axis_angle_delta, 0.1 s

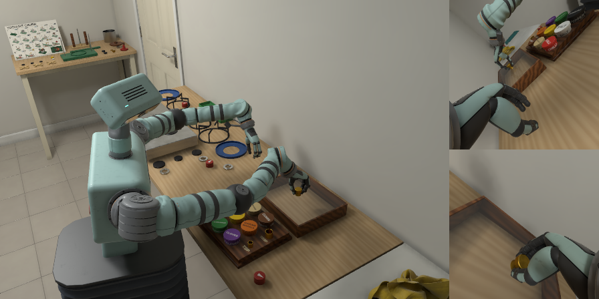R 650 74 70, 0 0 -100, 100 0 0, 16, tips 13 22 104, 20 51 106, 5 50 105. L 559 359 88, 0 0 -100, -34 94 0, 27, tips 13 -19 105, 20 -59 105, 5 -59 105. Base. Camera 117 -1016 969, 19 84 -51, 97 -25 -4

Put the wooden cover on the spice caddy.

right position: 0.0 0.0 0.3; rotation: 0.31 -0.91 0.29 0.1; gripper: 0.1; thumb: 0.0 0.6 -0.1; index: -0.1 -0.5 -0.2; middle: 0.0 -0.1 0.0
left position: 0.0 0.0 0.0; gripper: 2.7; thumb: 0.0 0.0 0.0; index: 0.0 0.0 0.0; middle: 0.0 0.0 0.0
base: 0.0 0.0 0.0
